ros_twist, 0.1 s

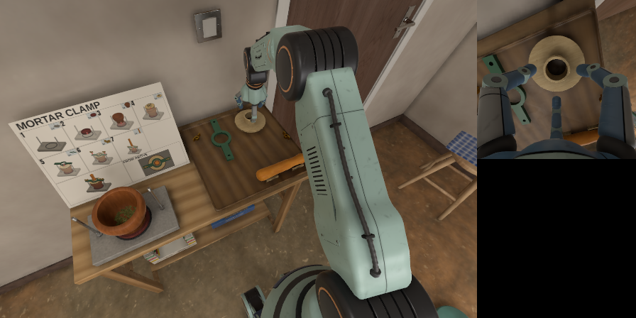R 648 -121 88, 20 -5 -98, -71 -69 -11, 72, tips 0 -44 147, 38 22 146, -38 22 146. Base. Camera 39 183 706, 54 -22 -82, -38 -93 0

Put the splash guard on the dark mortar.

twist: {linear: {x: 0.009, y: -0.006, z: -0.029}, angular: {x: 0.00, y: 0.00, z: 0.00}}
gripper: {position: 0.072}
thumb: {thumb_x: 0.000, thumb_y: 0.000, thumb_z: 0.000}
index: {index_x: 0.000, index_y: 0.000, index_z: 0.000}
middle: {middle_x: 0.000, middle_y: 0.000, middle_z: 0.000}
cmd_vel: {linear: {x: 0.000, y: 0.000}, angular: {z: 0.00}}
